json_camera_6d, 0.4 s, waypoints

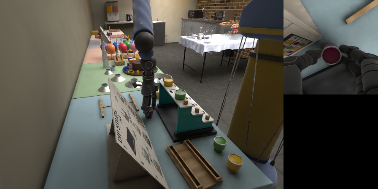R 38 83 881, 2 88 47, 35 -45 82, 39, tips 0 -32 176, 15 30 178, -15 30 178. Base. Camera 543, -3 -88 -47
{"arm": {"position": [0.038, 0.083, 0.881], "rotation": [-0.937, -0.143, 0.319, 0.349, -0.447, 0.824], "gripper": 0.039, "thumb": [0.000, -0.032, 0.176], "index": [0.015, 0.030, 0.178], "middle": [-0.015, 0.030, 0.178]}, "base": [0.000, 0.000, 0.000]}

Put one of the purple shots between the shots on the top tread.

{"arm": {"position": [0.037, 0.049, 0.863], "rotation": [-0.937, -0.143, 0.319, 0.349, -0.447, 0.824], "gripper": 0.023, "thumb": [0.000, -0.023, 0.174], "index": [0.015, 0.025, 0.176], "middle": [-0.015, 0.025, 0.176]}, "base": [0.000, 0.000, 0.000]}
